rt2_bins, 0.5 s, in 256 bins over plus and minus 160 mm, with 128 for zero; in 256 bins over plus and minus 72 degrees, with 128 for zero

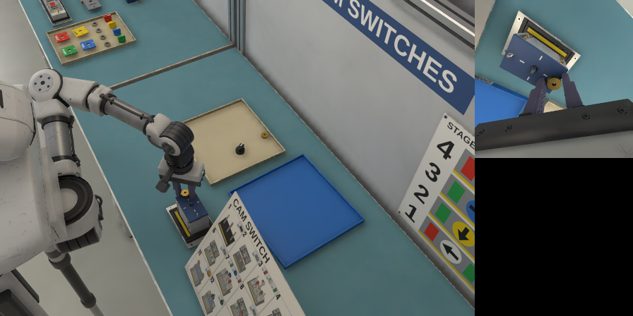R 519 89 100, 0 0 -100, -83 56 0, 28. Base. Camera 402 -658 1153, 22 60 -77, 94 -34 0

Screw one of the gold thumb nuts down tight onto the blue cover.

0 128 128 128 128 128 92 213 128 128 128
